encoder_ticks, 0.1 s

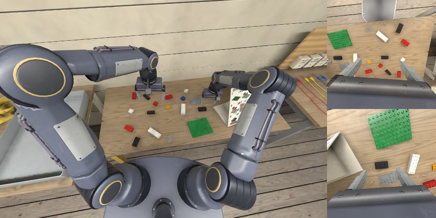R joints 12 53 3 75 -28 52 2, 569 -299 139, -1 0 -100, -7 100 1, 82. L joints -29 28 -5 96 -18 66 34, 440 73 339, 0 0 -100, 0 100 0, 110. Torso joints 574. Base. Camera 44 1 835, 55 1 -83, 2 -100 0
2190,2651,2077,2896,1733,2642,2070,82,1716,2369,1995,3138,1848,2796,2429,110,574,0,0,2048

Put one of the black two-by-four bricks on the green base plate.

2205,2758,2072,2803,1729,2619,2051,82,1717,2369,1995,3138,1848,2797,2429,110,574,0,0,2048
